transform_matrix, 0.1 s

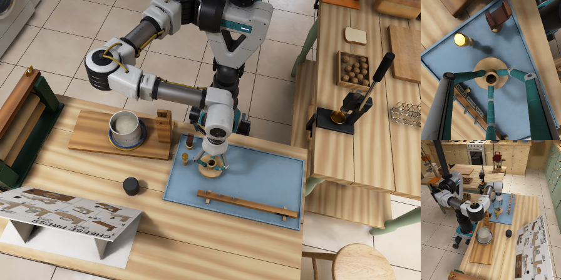R 472 45 54, 0 0 -100, -55 84 0, 30, tips 0 -20 199, 19 11 199, -18 11 199. Base. Camera 934 81 1079, -48 -6 -88, -26 96 8
matrix: -0.837 -0.548 -0.002 0.472 -0.548 0.837 0.003 0.045 0.000 0.004 -1.000 0.054; gripper: 0.030; thumb: 0.000 -0.020 0.199; index: 0.019 0.011 0.199; middle: -0.018 0.011 0.199
base: 0.000 0.000 0.000

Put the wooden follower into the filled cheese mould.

matrix: -0.834 -0.551 -0.003 0.471 -0.551 0.834 0.003 0.032 0.000 0.004 -1.000 0.102; gripper: 0.015; thumb: 0.000 -0.010 0.196; index: 0.006 0.004 0.195; middle: -0.007 0.003 0.195
